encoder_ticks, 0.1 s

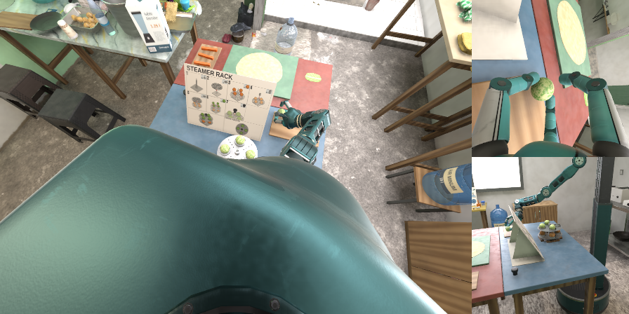R joints 2 42 33 46 -90 -18, 641 159 77, 52 67 -53, 85 -32 42, 41, tips 0 -30 152, 22 13 150, -27 16 152. Torso joints 722. Base. Head 37 70. Camera 73 33 790, 28 21 -94, 61 -80 0
2071,2529,2429,2567,1026,1841,41,0,-30,152,22,13,150,-27,16,152,722,0,0,2048,2472,2841

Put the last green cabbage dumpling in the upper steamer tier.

2072,2531,2425,2567,1026,1840,26,0,-26,151,21,12,150,-22,13,151,724,0,0,2048,2472,2842
